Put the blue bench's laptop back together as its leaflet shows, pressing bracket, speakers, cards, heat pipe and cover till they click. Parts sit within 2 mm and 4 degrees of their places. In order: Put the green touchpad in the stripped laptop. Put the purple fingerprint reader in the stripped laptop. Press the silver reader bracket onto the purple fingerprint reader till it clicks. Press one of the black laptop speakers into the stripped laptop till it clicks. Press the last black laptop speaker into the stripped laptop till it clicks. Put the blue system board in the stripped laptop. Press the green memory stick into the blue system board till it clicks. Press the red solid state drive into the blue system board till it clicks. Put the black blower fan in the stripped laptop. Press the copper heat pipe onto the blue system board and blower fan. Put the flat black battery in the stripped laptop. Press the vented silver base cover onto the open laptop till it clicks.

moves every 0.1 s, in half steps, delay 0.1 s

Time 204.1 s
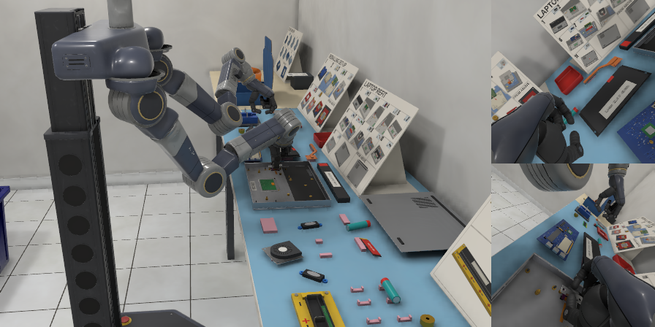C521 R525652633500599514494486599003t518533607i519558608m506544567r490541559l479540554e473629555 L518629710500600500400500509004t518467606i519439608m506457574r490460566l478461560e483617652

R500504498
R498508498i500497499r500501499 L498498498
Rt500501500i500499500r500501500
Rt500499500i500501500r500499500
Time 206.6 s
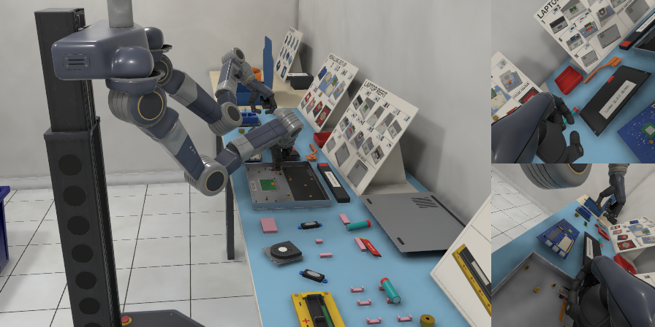C521 R526653633498599514492486599000t518540607i519552609m506544574r490540566l478539559e474628556 L518629710500600500400500509004t518467606i519439608m506457574r490460566l478461560e483617652

Ri501496498m500500497r500500497l501500497
R498502498m500500497
R498490498m500500497r500500497
R498472498m500500497r500500497l500500498
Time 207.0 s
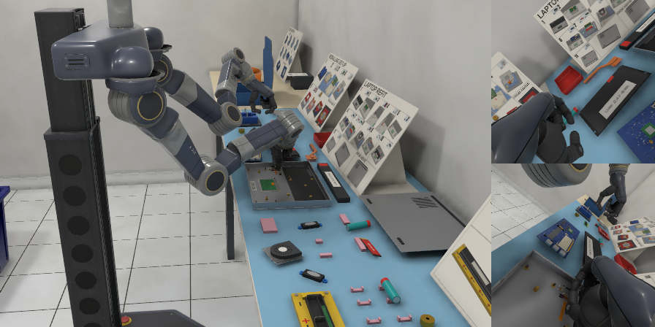C521 R526653633498599514492486599000t518540606i520551608m506544571r490540563l479539557e474628556 L518629710500600500400500509004t518467606i519439608m506457574r490460566l478461560e483617652

R498450498i500497498m500500497l500500498 L498498498
R498436498m500500497r500501498l500501498
R498444498
R498460498r500501499l500501499
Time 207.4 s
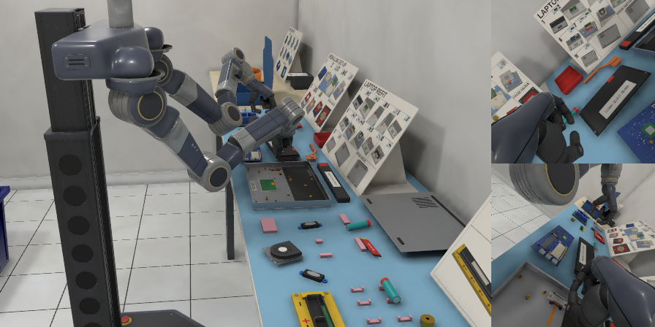C521 R526643633499599514492486599000t517540606i519551608m507544567r490540560l478540555e476626558 L518629710500600500400500509004t518467606i519439608m506457574r490460566l478461560e483617652

R498478498r500501499
Rr500501499
hold
hold
R499498484500502500500t501507496i501494496 L501498484500502500500t499507501i498493500
